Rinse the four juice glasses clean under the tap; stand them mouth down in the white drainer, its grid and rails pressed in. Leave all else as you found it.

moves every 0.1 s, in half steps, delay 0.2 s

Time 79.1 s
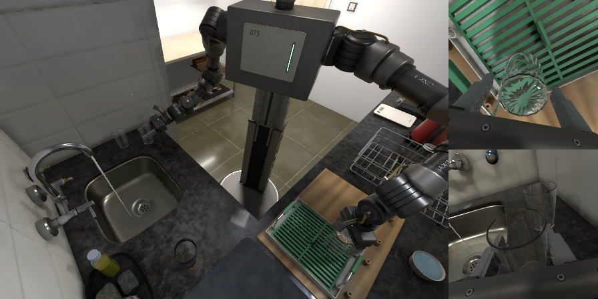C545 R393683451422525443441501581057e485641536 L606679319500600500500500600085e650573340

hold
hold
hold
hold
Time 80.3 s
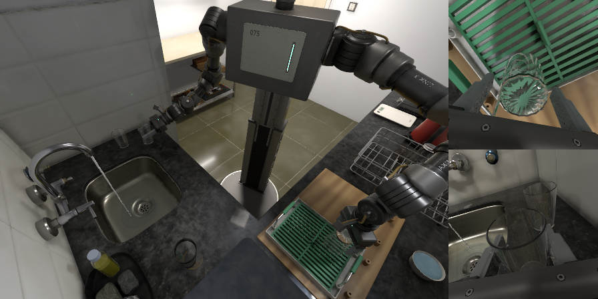C545 R393683451422525443441501581057e485641536 L606679319500600500500500600085e650573340

R500464490500498500500 L497460500500500500506
R500446460500490500500 L484434502497502502500
R501446426500480500500 L466422508492508506500
R501466389502472499500 L425436517481518512500
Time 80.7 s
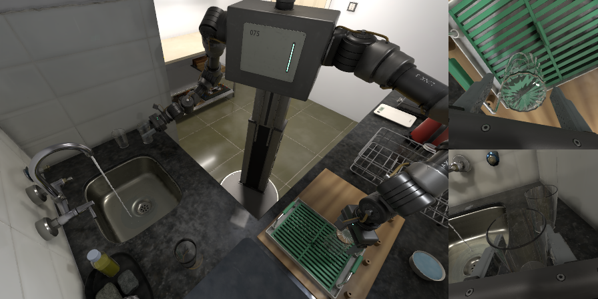C545 R393680450422526442441500580057e484640537 L606676318500600500500500600085e651571340

R501494366502468499500e429522443 L385460525472526519500e480490487
R502508355502468499500 L359478530467532523500
R504510351500468500500 L355480530467534525500
R508510356500468500500 L358482535467534525500
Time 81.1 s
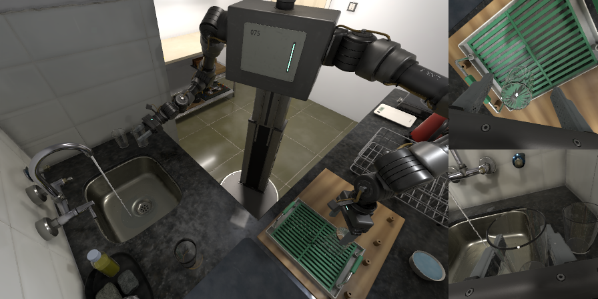C545 R394673431433526431428500570057e473641532 L593664322491599489510512599091e651567340

R511506356500470500500 L361480538467534525500e442528477
R512506357500472500500 L359480540467536525500e436534479
R508506358499472498500 L358480541467538525500e439544483
R500508364499476498500 L359484542468538527500e450560493
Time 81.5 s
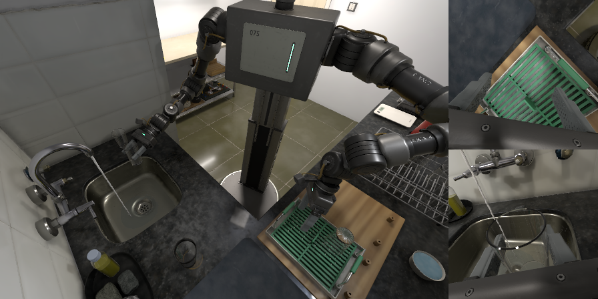C545 R395675399451526417414500551057e457646509 L561659329468590469529540587091e637572334

R492504370498482501500 L358482545468538527500e450570500
R485502381498488501500 L360482547467538525500e453586508
R479500393500494500500 L361482548467538525500e454594515
R478500419 L362484550468538527500e450594520
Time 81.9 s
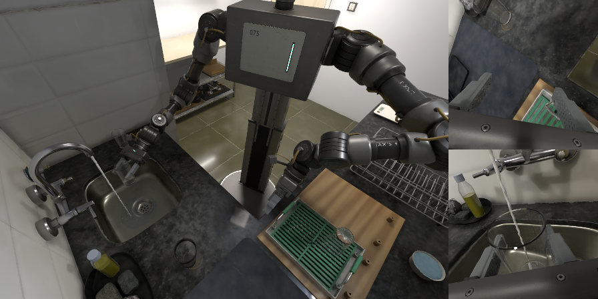C545 R394676372463525410407500538057e448646487 L533656338444574463540563566091e626585333

R482500443 L362482553468540527500
R489500473 L364482553467540525500
L364484556467540525500e415564524
L363486562468540524500e404548523
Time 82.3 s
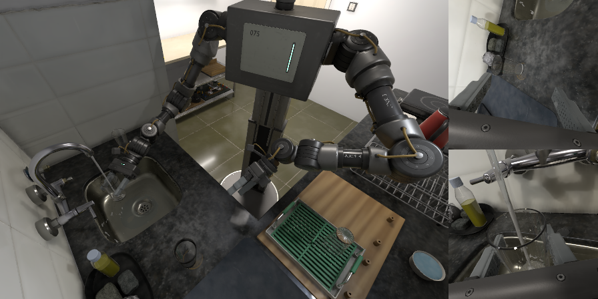C545 R390677357465525410407500536057e444644473 L505652349424556466542582540091e614602337

L366486562471540525500e401536522
L371490561471540522500e403526524
L381492558473538521500e405518524
L411494545479530516500e426510521
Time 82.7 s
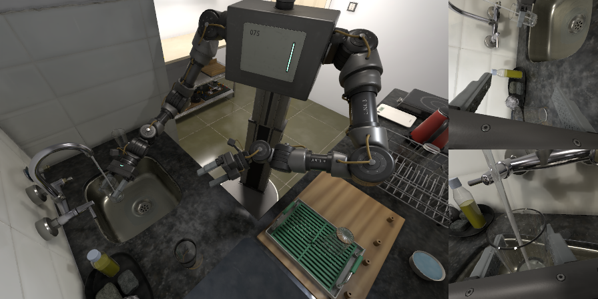C545 R390677357465525410407500537058e445644473 L479649361409536480535593511091e594609342

L441496532486522511500e451504515
L472500516492512506500e476500508
hold
hold
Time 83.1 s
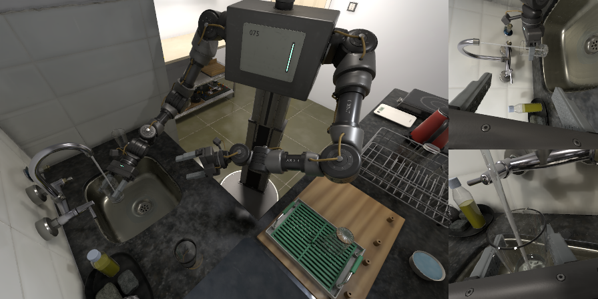C545 R389677357465525410407500537058e445644473 L462648369404526493526596493091e583610345

hold
hold
hold
hold
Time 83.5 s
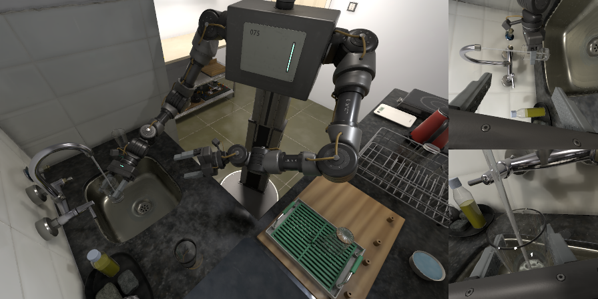C545 R390677357465525410407500537058e445644473 L462648369403525494525596493091e583610345

hold
hold
hold
hold
